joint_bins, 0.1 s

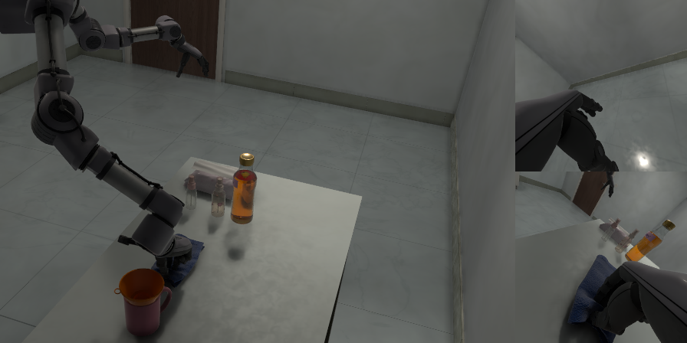R joints -16 50 59 109 -57 -105, 235 -559 20, 3 3 -100, 65 76 4, 13, tips 14 31 125, 21 58 125, 5 60 125, -11 40 66, -27 37 60. L joints 22 19 72 22 -58 -7, 593 424 161, 0 0 -100, -100 0 0, 96, tips 15 12 123, 26 -105 124, 5 -106 125, -16 -106 122, -40 -102 103. Torso joints 552. Base. Camera -48 -1605 953, 38 78 -50, 92 -39 9

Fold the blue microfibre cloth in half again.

128 128 128 127 128 129 0 128 128 128 128 127 128 128 127 128 128 128 128 128 128 128 128 128 128 128 128 128 255 128 128 128 128 128 128 128 128 128 128 128 128 128 128 128 128 128 128 128
